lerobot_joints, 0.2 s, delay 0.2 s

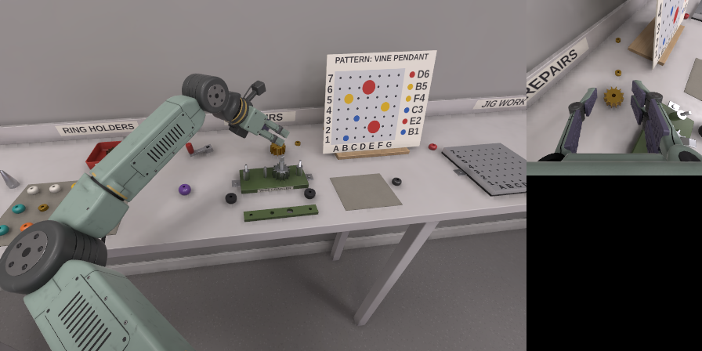R joints -60 86 69 100 82 63 10, 838 -30 79, 49 -57 -66, -75 -66 0, 56. Torso joints 553. Camera 240 0 441, 76 0 -66, -1 -100 0
{"j1.pos": -59.9, "j2.pos": 86.3, "j3.pos": 69.1, "j4.pos": 99.9, "j5.pos": 82.0, "j6.pos": 63.0, "j7.pos": 9.9, "grip.pos": 47, "t1.pos": 553.2}

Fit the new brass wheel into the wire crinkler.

{"j1.pos": -59.1, "j2.pos": 84.4, "j3.pos": 71.6, "j4.pos": 99.9, "j5.pos": 84.4, "j6.pos": 60.9, "j7.pos": 10.0, "grip.pos": 47, "t1.pos": 553.2}
